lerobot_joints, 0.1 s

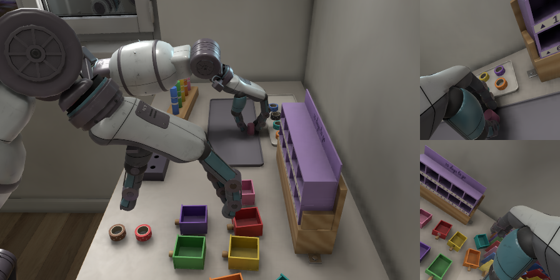R joints 36 23 -25 110 18 -93 30, 684 -154 229, 0 0 -100, 100 0 0, 119, tips 21 -14 152, 30 130 154, 6 130 155. L joints 37 18 -9 70 7 -61 22, 833 368 38, 4 2 -100, -96 -29 -4, 22, tips 22 -37 152, 33 -78 154, 9 -80 154. Torso joints 568. Base. Camera 752 -498 554, -4 83 -55, 100 2 -4
{"right_j1.pos": 36.1, "right_j2.pos": 23.5, "right_j3.pos": -25.0, "right_j4.pos": 110.3, "right_j5.pos": 17.6, "right_j6.pos": -92.7, "right_j7.pos": 30.2, "right_grip.pos": 100, "right_thumb_x.pos": 21.3, "right_thumb_y.pos": -13.5, "right_thumb_z.pos": 151.9, "right_index_x.pos": 30.0, "right_index_y.pos": 129.6, "right_index_z.pos": 153.6, "right_middle_x.pos": 5.7, "right_middle_y.pos": 130.2, "right_middle_z.pos": 154.5, "left_j1.pos": 37.2, "left_j2.pos": 18.1, "left_j3.pos": -9.4, "left_j4.pos": 69.7, "left_j5.pos": 6.5, "left_j6.pos": -61.3, "left_j7.pos": 21.6, "left_grip.pos": 18, "left_thumb_x.pos": 21.9, "left_thumb_y.pos": -36.5, "left_thumb_z.pos": 152.5, "left_index_x.pos": 33.5, "left_index_y.pos": -78.3, "left_index_z.pos": 154.4, "left_middle_x.pos": 8.9, "left_middle_y.pos": -79.5, "left_middle_z.pos": 154.0, "t1.pos": 568.4, "forward.pos": 0.0, "left.pos": 0.0, "turn_left.pos": 0.0}

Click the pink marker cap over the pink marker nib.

{"right_j1.pos": 36.1, "right_j2.pos": 23.5, "right_j3.pos": -25.0, "right_j4.pos": 110.3, "right_j5.pos": 17.6, "right_j6.pos": -92.6, "right_j7.pos": 30.2, "right_grip.pos": 100, "right_thumb_x.pos": 21.2, "right_thumb_y.pos": -13.5, "right_thumb_z.pos": 151.9, "right_index_x.pos": 30.0, "right_index_y.pos": 129.5, "right_index_z.pos": 153.6, "right_middle_x.pos": 5.7, "right_middle_y.pos": 130.2, "right_middle_z.pos": 154.5, "left_j1.pos": 37.2, "left_j2.pos": 18.0, "left_j3.pos": -9.4, "left_j4.pos": 69.4, "left_j5.pos": 6.4, "left_j6.pos": -60.8, "left_j7.pos": 21.7, "left_grip.pos": 13, "left_thumb_x.pos": 20.9, "left_thumb_y.pos": -38.6, "left_thumb_z.pos": 153.0, "left_index_x.pos": 33.6, "left_index_y.pos": -74.1, "left_index_z.pos": 154.5, "left_middle_x.pos": 8.9, "left_middle_y.pos": -75.3, "left_middle_z.pos": 154.5, "t1.pos": 568.4, "forward.pos": 0.0, "left.pos": 0.1, "turn_left.pos": 0.0}
